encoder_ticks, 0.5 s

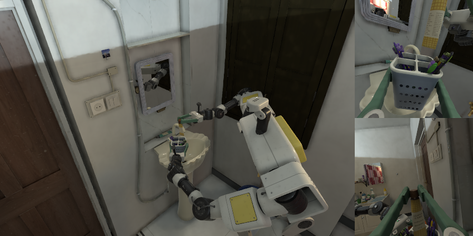R joints 131 103 -129 133 24 13 72, 518 -369 1248, 78 60 20, 61 -79 1, 22. L joints 80 -9 -66 61 -31 15 -138, 540 -346 1041, -4 -99 -11, -100 4 4, 105. Torso joints 469. Camera 442 849 2024, 7 -85 -53, -100 -5 -5
3538,3221,579,3558,2324,2193,2869,22,2955,1949,1300,2740,1691,2217,473,105,469

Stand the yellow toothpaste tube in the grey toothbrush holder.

3464,3192,578,3548,2397,2199,2839,13,2955,1949,1300,2739,1691,2217,473,95,469
